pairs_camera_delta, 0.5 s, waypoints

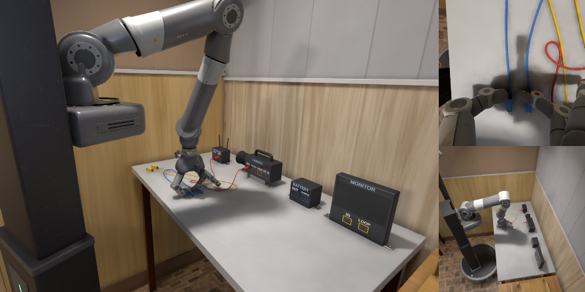R -123 190 993, -4 92 38, 80 -20 57, 14, tips 0 -20 158, 30 125 157, 0 18 160, -30 125 157. Base. Camera 462, 2 -96 -27

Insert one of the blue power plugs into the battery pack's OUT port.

position x=+0 y=+0 z=+0 grip=-14 thumb thumb_x=+0 thumb_y=+6 thumb_z=+0 index index_x=+0 index_y=+0 index_z=+0 middle middle_x=+0 middle_y=-8 middle_z=+0 ring ring_x=+0 ring_y=+0 ring_z=+0
